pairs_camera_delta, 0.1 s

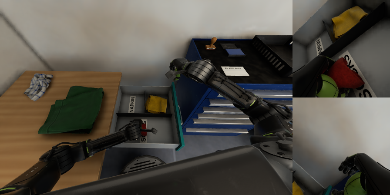R 148 -128 598, -5 30 95, -16 -94 29, 49, tips 15 15 124, 21 79 125, 4 79 125, -12 79 121, -28 81 109. L -46 221 733, 0 69 72, -1 72 -69, 26, tips 15 -28 124, 21 -69 125, 4 -69 125, -13 -64 122, -28 -66 109. Base. Head -12 54. Camera 1387, 0 -58 -81

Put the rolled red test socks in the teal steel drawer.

R: position x=+0 y=+0 z=+0 thumb thumb_x=+0 thumb_y=+0 thumb_z=+0 index index_x=+0 index_y=+0 index_z=+0 middle middle_x=+0 middle_y=+0 middle_z=+0 ring ring_x=+0 ring_y=+0 ring_z=+0 little little_x=+0 little_y=+0 little_z=+0 | L: position x=+1 y=+2 z=+2 rotation rx=+0.4 ry=+0.0 rz=+0.0 grip=-1 thumb thumb_x=+0 thumb_y=+1 thumb_z=+0 index index_x=+0 index_y=+0 index_z=+0 middle middle_x=+0 middle_y=+0 middle_z=+0 ring ring_x=+0 ring_y=-1 ring_z=+0 little little_x=+0 little_y=-1 little_z=+0 | base forward=+0 left=+0 turn_left=+0.0 | head pan=+0.1 tilt=+0.0
